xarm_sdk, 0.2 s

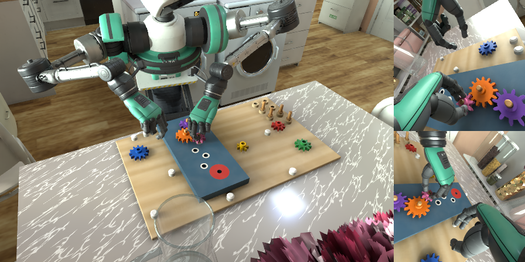R 522 -127 904, 0 0 -100, 71 71 0, 27, tips 15 26 124, 24 68 125, 6 68 125, -10 40 66, -21 39 60. L 504 23 846, -1 1 -100, -64 77 2, 13, tips 16 -31 124, 24 -58 125, 6 -60 125, -10 -43 56, -22 -42 51. Base. Camera 1172 -166 1447, -74 20 -65, 27 96 0
right.set_servo_cartesian([521.7, -127.1, 904.0, 179.8, -0.2, 135.1])
right.set_gripper_position(243)
right.move_thumb(14.9, 25.8, 124.3)
right.move_index(23.6, 68.3, 125.3)
right.move_middle(6.4, 68.1, 125.2)
right.move_ring(-9.8, 40.4, 66.3)
right.move_little(-21.1, 39.4, 59.7)
left.set_servo_cartesian([503.8, 22.9, 846.3, 178.9, -0.2, -140.3])
left.set_gripper_position(117)
left.move_thumb(15.9, -31.0, 123.9)
left.move_index(24.2, -58.5, 125.3)
left.move_middle(6.4, -60.0, 124.8)
left.move_ring(-10.1, -43.0, 55.9)
left.move_little(-21.8, -41.8, 51.0)
base.move(0.0, 0.0, 0.0)

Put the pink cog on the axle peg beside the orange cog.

right.set_servo_cartesian([521.6, -127.1, 904.0, 179.8, -0.2, 135.1])
right.set_gripper_position(245)
right.move_thumb(15.1, 26.0, 124.3)
right.move_middle(6.4, 67.8, 125.1)
right.move_ring(-9.8, 39.7, 65.6)
right.move_little(-21.7, 39.4, 58.9)
left.set_servo_cartesian([504.2, 23.4, 844.1, 178.9, -0.1, -140.3])
left.set_gripper_position(0)
left.move_thumb(16.9, -42.0, 121.2)
left.move_index(22.7, -53.0, 123.2)
left.move_middle(5.4, -54.9, 122.7)
left.move_ring(-10.2, -43.3, 55.7)
left.move_little(-21.2, -40.9, 51.7)
base.move(0.0, 0.1, 0.0)
